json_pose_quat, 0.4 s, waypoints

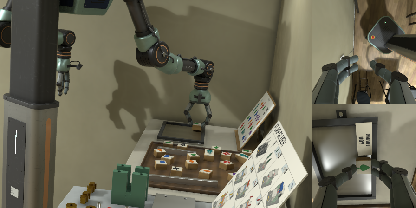R 520 -292 53, 0 0 -100, 55 -84 0, 31, tips 0 -25 145, 12 23 146, -12 23 146. L 221 230 118, 0 0 -100, -82 -58 0, 25, tips 0 22 145, 12 -21 146, -12 -21 146. Base. Camera -1165 -1409 560, 76 61 -21, 64 -77 9
{"right": {"position": [0.520, -0.292, 0.053], "rotation": [0.001, -0.958, -0.286, -0.001], "gripper": 0.031, "thumb": [0.000, -0.025, 0.145], "index": [0.012, 0.023, 0.146], "middle": [-0.012, 0.023, 0.146]}, "left": {"position": [0.221, 0.230, 0.118], "rotation": [0.001, -0.888, 0.461, 0.002], "gripper": 0.025, "thumb": [0.000, 0.022, 0.145], "index": [0.012, -0.021, 0.146], "middle": [-0.012, -0.021, 0.146]}, "base": [0.000, 0.000, 0.000]}

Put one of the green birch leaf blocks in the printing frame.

{"right": {"position": [0.526, -0.294, 0.038], "rotation": [0.000, -0.958, -0.286, -0.001], "gripper": 0.016, "thumb": [0.000, -0.015, 0.142], "index": [0.012, 0.015, 0.144], "middle": [-0.012, 0.015, 0.144]}, "left": {"position": [0.220, 0.230, 0.118], "gripper": 0.026, "thumb": [0.000, 0.023, 0.145]}}
